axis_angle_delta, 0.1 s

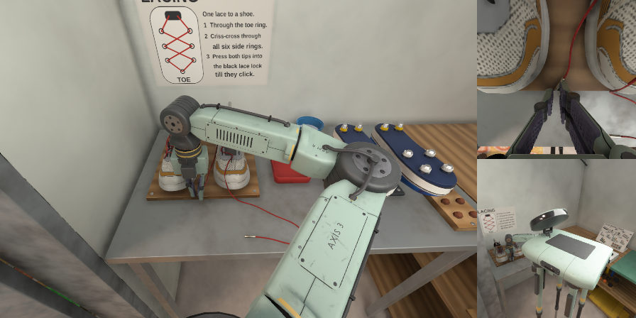R 655 -27 41, 0 0 -100, -26 -97 0, 11. Base. Head -17 41. Camera 236 -25 516, 72 -22 -66, -29 -96 0

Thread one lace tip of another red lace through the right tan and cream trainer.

position: 0.0 0.0 0.0; rotation: 0.13 0.40 -0.91 0.1; gripper: 2.0
base: 0.0 0.0 0.0
